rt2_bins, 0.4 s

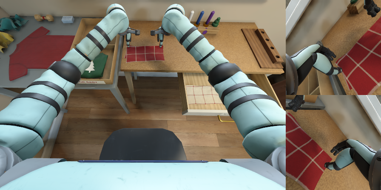R 688 -96 820, -5 -1 -100, 100 6 -5, 37, tips 13 15 104, 18 64 106, 3 64 105. L 689 87 820, -5 0 -100, -100 4 5, 36, tips 13 -15 104, 18 -64 106, 3 -64 105. Base. Head 0 55. Camera 179 6 1257, 37 0 -93, 0 -100 0

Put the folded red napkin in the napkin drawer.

0 128 127 128 128 128 128 139 128 128 128 128 128 128 128 128 128 128 127 128 128 128 128 140 128 128 128 128 128 128 128 128 128 128 127 128 128 128
